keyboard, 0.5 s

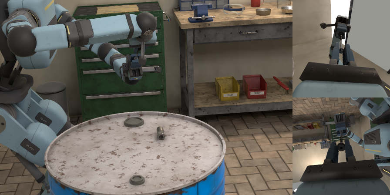R -49 416 1670, -17 64 75, -98 0 -22, 21. L -67 486 1753, 17 -64 -75, -14 -77 62, 14. Camera 1559, -2 35 94, 100 6 0

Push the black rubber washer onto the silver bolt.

R> a3 f7 w8 x21 L> x13
